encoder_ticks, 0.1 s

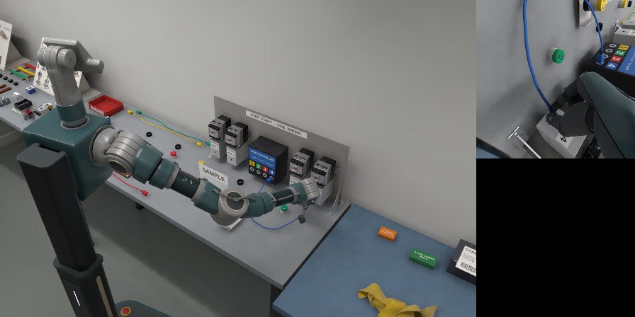R joints 18 57 -9 48 98 -56 -148, 525 -611 78, 63 -39 -67, 20 92 -35, 0, tips 16 42 124, 17 57 126, 6 45 63, -10 43 55, -22 42 51. Torso joints 802. Base. Camera -725 -906 1255, 72 35 -61, 43 -90 -2
2256,2699,1950,2590,3159,1406,370,0,16,42,124,17,57,126,6,45,63,-10,43,55,-22,42,51,802,0,0,2048

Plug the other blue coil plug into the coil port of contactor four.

2274,2695,1945,2586,3152,1413,373,0,19,73,108,22,26,109,6,45,63,-10,44,55,-22,42,51,803,0,0,2048
